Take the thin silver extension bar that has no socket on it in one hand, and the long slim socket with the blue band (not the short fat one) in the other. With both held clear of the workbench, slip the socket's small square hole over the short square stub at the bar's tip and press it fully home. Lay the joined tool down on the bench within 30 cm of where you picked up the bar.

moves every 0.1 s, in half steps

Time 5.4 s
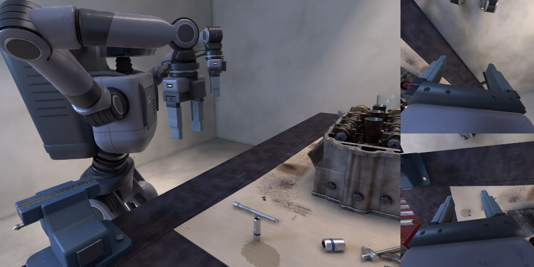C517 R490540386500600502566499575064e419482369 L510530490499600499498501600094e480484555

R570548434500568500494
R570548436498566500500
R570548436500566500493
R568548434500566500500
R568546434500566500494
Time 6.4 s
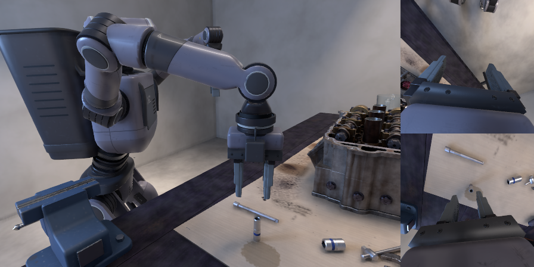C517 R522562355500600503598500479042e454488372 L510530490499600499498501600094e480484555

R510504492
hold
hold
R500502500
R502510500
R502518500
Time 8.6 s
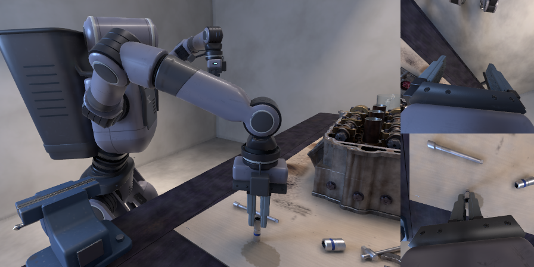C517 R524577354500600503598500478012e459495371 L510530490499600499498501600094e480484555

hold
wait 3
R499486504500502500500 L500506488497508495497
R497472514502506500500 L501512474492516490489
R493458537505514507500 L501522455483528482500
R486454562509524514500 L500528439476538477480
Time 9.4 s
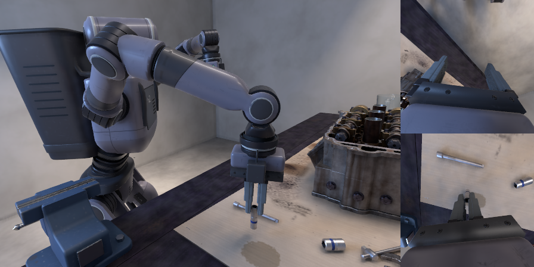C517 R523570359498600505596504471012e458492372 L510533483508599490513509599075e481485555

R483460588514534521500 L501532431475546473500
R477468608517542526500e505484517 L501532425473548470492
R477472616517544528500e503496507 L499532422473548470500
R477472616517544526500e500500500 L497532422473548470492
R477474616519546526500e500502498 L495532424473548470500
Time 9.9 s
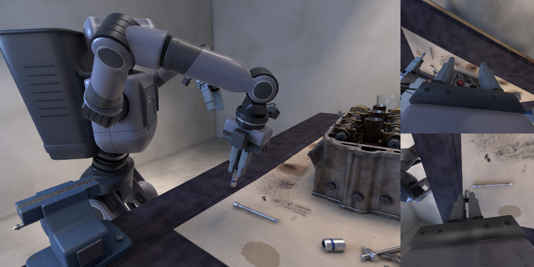C517 R517562388481595524575530441012e459488376 L510541463523589461556521580058e485491556

R477472616519546526500e500502498 L495532424471548472491
R480472614519544528500e502498502 L494530425471548472500
R481472617519544526500e500502498 L494530425473548470492
R482472615519544526500e498500500 L492530427473548470500
R483474605518542524500e497494504 L491528431475544473497
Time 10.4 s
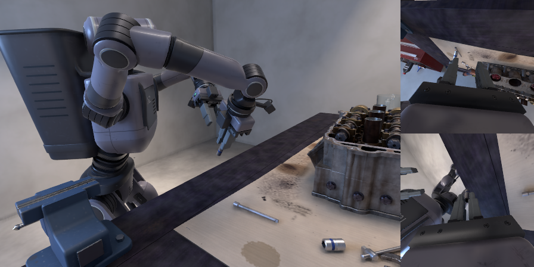C517 R511555418474583549537555426012e459488376 L508549443520569431588518543038e491504554

R488478581513534519500e499492504 L494522448480534480500
R493486556510522512500e498500498 L496514467486522487500
R497494526505512505500e499506494 L499508484493510493500
R498498508502504502500 L499504494498504498500
R500498500
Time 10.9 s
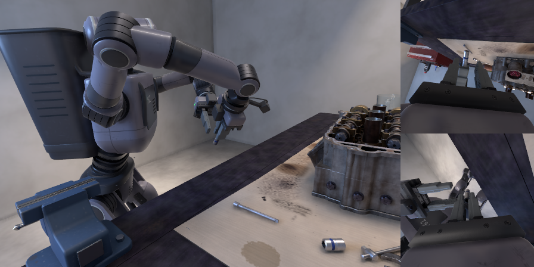C517 R510552428475578557522562425012e459487376 L507551437515562423595513529038e493512551

hold
L500500500
L500506492
L499514484
L501526474
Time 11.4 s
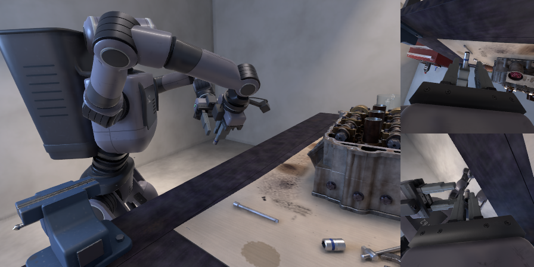C517 R510552428475578557522562425012e459487376 L507553435515562423595513529038e493512550

L502530468
L500528469
L500520478
L500510488498500500500
hold
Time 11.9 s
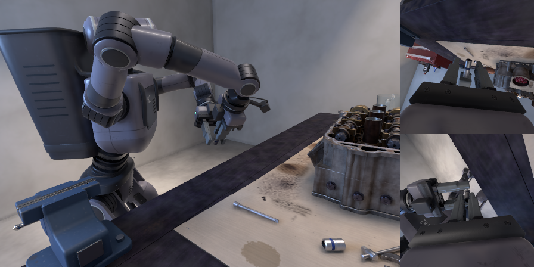C517 R510552428475578557522562425012e459487376 L508559429515561422595513529038e493516543

hold
hold
L501500496500500500488
L502502492500500500462
hold
L500502498
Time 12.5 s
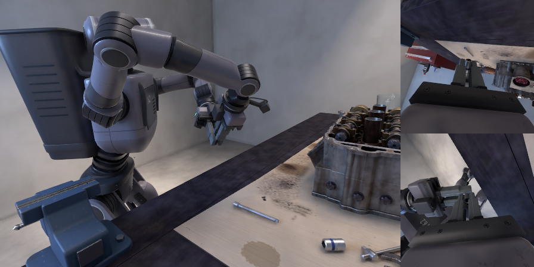C517 R510552428475578557522562425012e459487376 L508559428515561423595513529013e493516542

L498500500500500500500
hold
hold
R502500500500502500517
hold
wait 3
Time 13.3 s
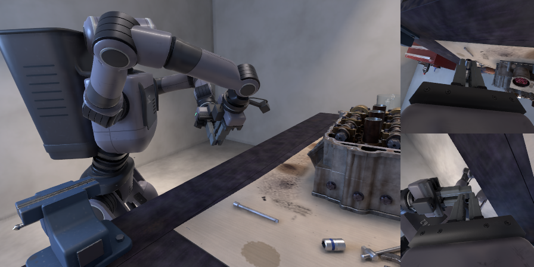C517 R510552428475578557522562425027e459487376 L508559428515561423595513529013e493516542

hold
R500498498
R504490491
R511484478498504500500
R521488457490514500500
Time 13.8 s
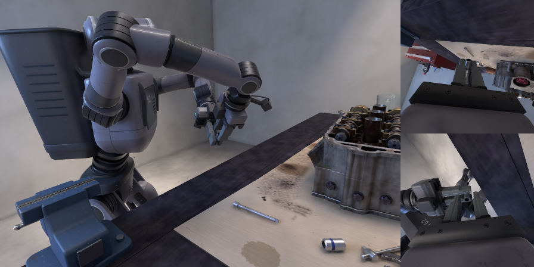C517 R511551425476579557521561424029e458487375 L508559428515561423595513529013e493516542

R526500438479526502503
R532520423471540502500e486494497
R533538413465550503500e489500494
R534548409461552502500e494498499
R535548407461552502505e502500502
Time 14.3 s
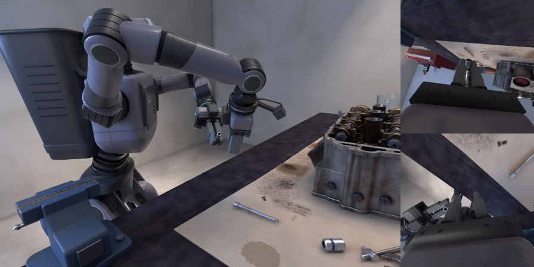C517 R519557405492591541489540409032e456486375 L508559428515561423595513529013e493516542

R533548407461554502500e508504502
R531548406461554502500e514508503
R530546410461552502500e522512504
R527542416463548503500e526516505
R521532433471538502500e522516502
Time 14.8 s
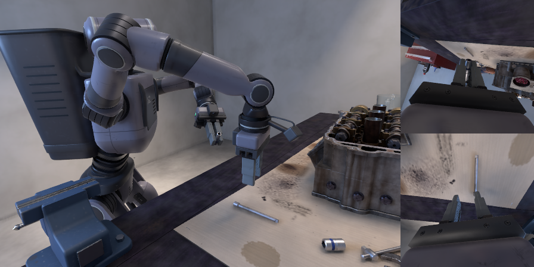C517 R527569381501600509446508417034e460488376 L508559428515561423595513529013e493516542

R515522456479526502500e516514499
R506510479490512500500
R502504492 L500500500
hold
R500500502500500500500
hold
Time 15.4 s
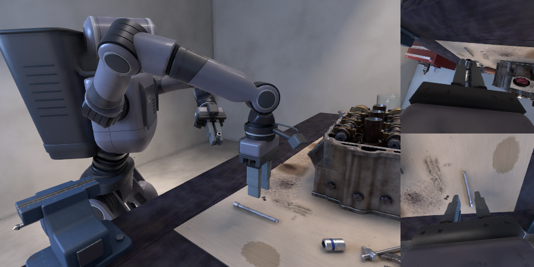C517 R529572375501600500436500423034e462490375 L508559428515561423595513529013e493516542

hold
R500520502
R498544502500500500497
R496562501
R498564502
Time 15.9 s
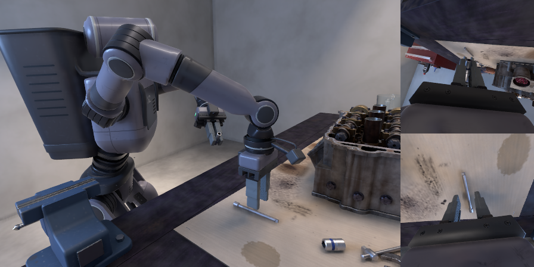C517 R529581376500600500436500423034e464493375 L508559428515561423595513529013e493516542

R497548504
R498528502502500500496
R500512500
R500504500500500500500
hold
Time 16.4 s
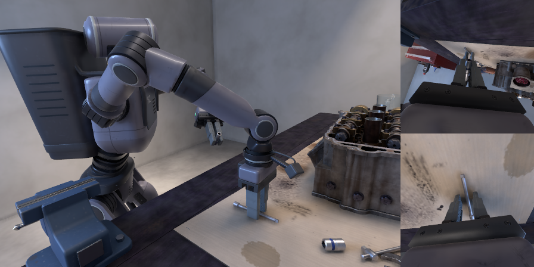C517 R528587376500600500436500423027e466496375 L508559428515561423595513529013e493516542

hold
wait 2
R500500498
R502502498500498500500
R502504498
R500506498
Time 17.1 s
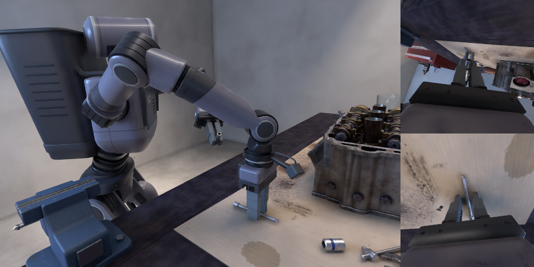C517 R529587376500600500436500423027e466496375 L508559428515561423595513529013e493516542

R500506500
R500506500
R500500500
hold
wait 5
R500498500500500500472
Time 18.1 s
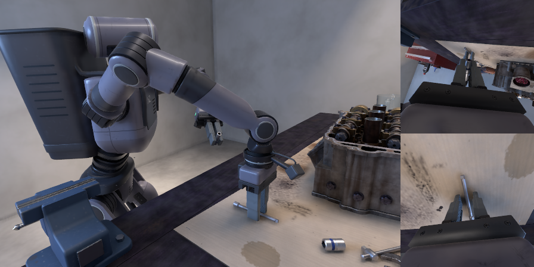C517 R529587376500600500436500423027e466496375 L508559428515561423595513529013e493516542

hold
hold
hold
hold
hold
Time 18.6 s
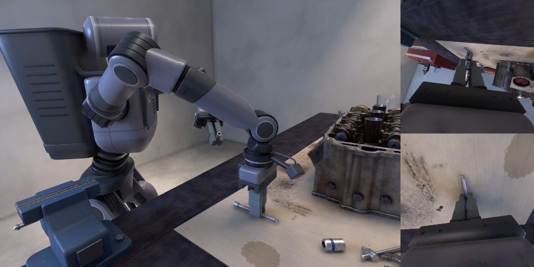C517 R529587376500600500436500423007e466496375 L508559428515561423595513529013e493516542

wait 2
R500486502500498500500 L510492500495496505500
R501470506501496496500 L520484500489490512500
R507450526502488488500 L536472503483480523500
R511440547504480478500 L548462503478474530500
R515440570507470467500 L558454503473470535500
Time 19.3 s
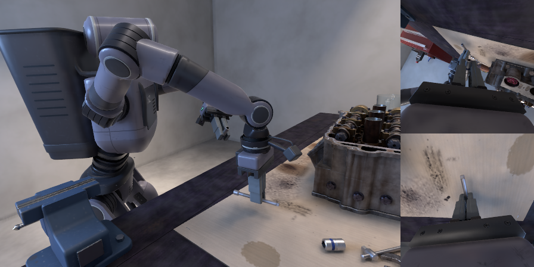C517 R530578381508600502443506418007e461491374 L515554428517555418587530538013e494519545

R518446587510462459500 L561452502470470537500
R518446597511458455500 L561452502470468537500
R519444602511456455500 L563450502470468537500
R517444601511456453500 L562450504470468537500
R517446599513458456500 L564452504470468537500
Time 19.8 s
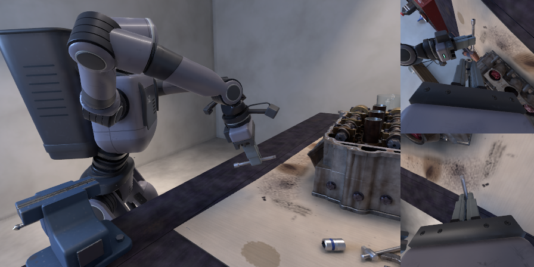C517 R534564405542588519484528405007e449488370 L531541429525539411558567546013e495522546

R515444599513458456500 L564454504471468535500
R515442601511458453500 L564452504471468535500
R512444596511458455500 L560454506471470535500
R511448592510460459500 L558456505473472533500
R509460569509470467500 L546466503479478526500
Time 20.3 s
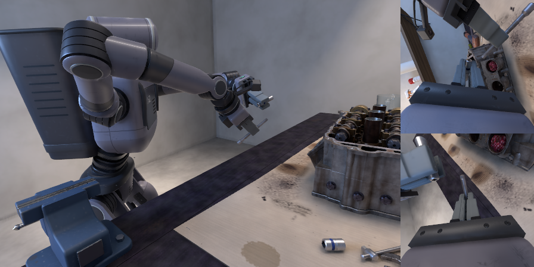C517 R538549431561564546532533411007e448492366 L547529430538527412519591536013e494521544

R503474545506480479500 L530476504486484518500
R502486523504490489500 L514488501
hold
L500502500500500500500
hold
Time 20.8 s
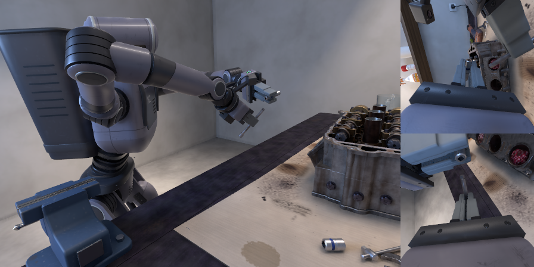C517 R539546437563556554543532416007e449494366 L551526431543525413509594531013e494520542

R500500500
R500502500498500502500 L500502500
R494506497495500507500 L501514504507502495500
R489510492491502513500 L502528509514504489500
R484516487488504520500 L500548510522508480500
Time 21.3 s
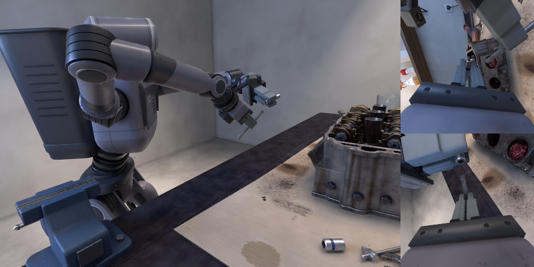C517 R537547436559563551541531414007e449493366 L551530432542528414515591538013e494521543

R481522482484504528500 L496562511525510476500
R481520484485504526500 L492560509522508480500
R484514489490502520500e507494507 L493542507515506487500e501496506
R491506494494502511500e504498503 L493522503509504494500e500492502
Le500498500
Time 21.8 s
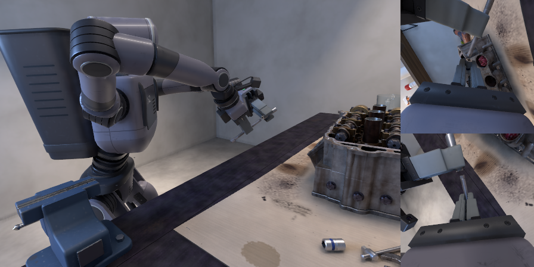C517 R533551433549576543533529410007e450491368 L550541434542535416529582549013e494522544

hold
hold
R500500500 L496500497498498500500
L494504497496498499500
L493506496
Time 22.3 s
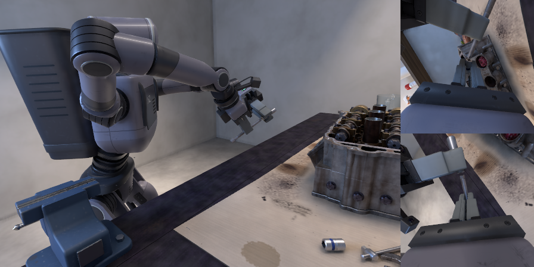C517 R533551433549576543533529410007e450491369 L549542433543534416529583548013e494522544

L492506498
L493502496
L494500497
L495498495500502498500
L497496493503504494500
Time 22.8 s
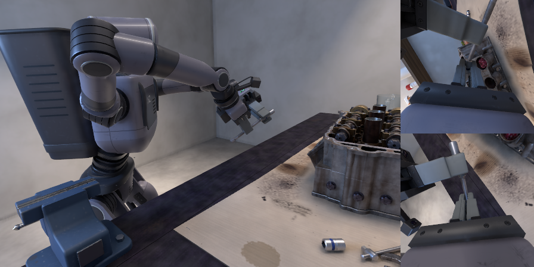C517 R533551433549576542533529410007e450491369 L548542432542534416530582548013e494522544

L495494493506508491500
L495496493509512487500
L494498497509512485500
L494502499509510487500
L494504499505508493500
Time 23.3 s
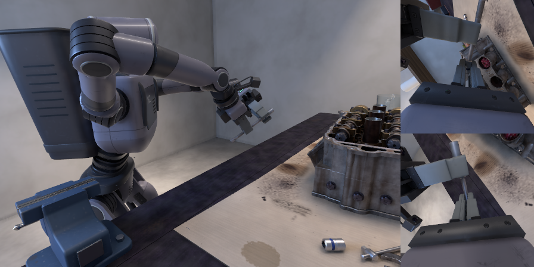C517 R533551433549576543533529410007e450491368 L547542432539536415543574551013e494522543

hold
hold
hold
R506494501501500496500 L493504496
R510488502 L489508494502502502500
R514484503503500494500 L483512493
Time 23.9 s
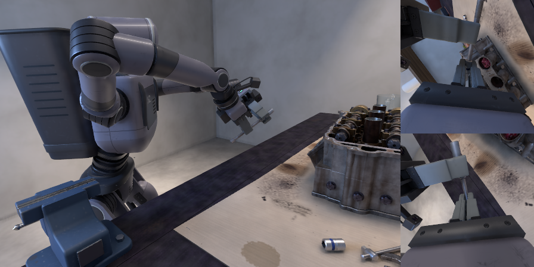C517 R533551433549576542533529410007e450491368 L547542432538536415544574551013e494522543

R518480503504502491500 L480516490503504505500
R520476502504502489500 L474520487505506505500
R522472502504502489500 L470524486
L470524486
hold
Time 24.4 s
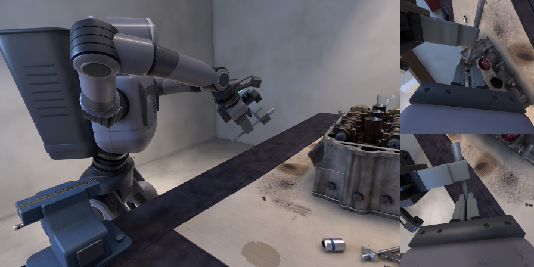C517 R534550433549576543533530410007e450491368 L546542431538536415543574551013e494522543

hold
R512484502502500492500 L483516493504504503500
R506492501501500496500 L491508496502504500500
R502496500500500498500 L496504497502502500500
R500502500498500500500 L500500500500500500500
R496504501 L502498502
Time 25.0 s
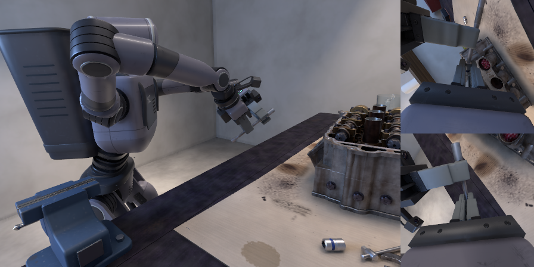C517 R534551433550576543533529410007e450491368 L546543431538536415543574551013e494522543

R496504501498498502500 L504496503500500498500
R496504499
hold
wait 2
L500500500500500500500
hold
